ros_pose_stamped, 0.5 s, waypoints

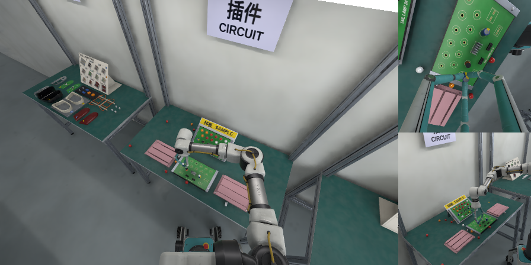R 555 106 847, -9 9 -99, -83 55 12, 10, tips 0 -8 197, 11 7 199, -12 8 199. Base. Camera 77 -3 1882, 58 0 -81, 0 -100 0
pose: {position: {x: 0.5551, y: 0.1057, z: 0.8474}, orientation: {x: 0.472, y: -0.879, z: -0.059, w: 0.020}}
gripper: {position: 0.0104}
thumb: {thumb_x: 0.0000, thumb_y: -0.0077, thumb_z: 0.1973}
index: {index_x: 0.0106, index_y: 0.0068, index_z: 0.1986}
middle: {middle_x: -0.0124, middle_y: 0.0076, middle_z: 0.1988}
base: {forward: 0.0000, left: 0.0000, turn_left: 0.000}

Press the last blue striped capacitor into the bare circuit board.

pose: {position: {x: 0.5610, y: 0.1237, z: 0.8314}, orientation: {x: 0.470, y: -0.880, z: -0.063, w: 0.017}}
gripper: {position: 0.0460}
thumb: {thumb_x: 0.0000, thumb_y: 0.0193, thumb_z: 0.1854}
index: {index_x: -0.0324, index_y: -0.0132, index_z: 0.1736}
middle: {middle_x: 0.0316, middle_y: -0.0154, middle_z: 0.1728}
base: {forward: 0.0001, left: 0.0007, turn_left: 0.001}
